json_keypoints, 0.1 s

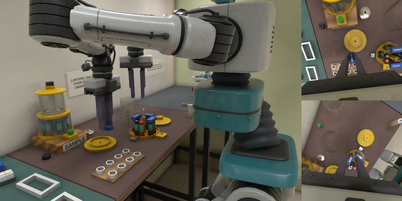R 420 -34 157, 2 -4 -100, -95 -32 0, 32. L 408 195 100, 1 1 -100, 1 -100 -1, 24. Base. Camera -83 741 367, 48 -84 -25, -87 -49 -2
{"right": {"points": [418.5, -28.8, 277.4, 444.7, -25.9, 157.5, 396.0, -42.5, 157.5]}, "left": {"points": [406.7, 193.7, 220.2, 407.8, 173.1, 100.0, 407.2, 216.8, 100.5]}, "base": [0.0, 0.0, 0.000]}

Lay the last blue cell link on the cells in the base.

{"right": {"points": [423.3, -51.0, 284.2, 454.1, -44.1, 164.5, 400.2, -72.0, 164.4]}, "left": {"points": [397.0, 147.4, 228.2, 397.8, 127.5, 108.1, 397.3, 168.5, 108.3]}, "base": [0.0, 0.1, 0.000]}
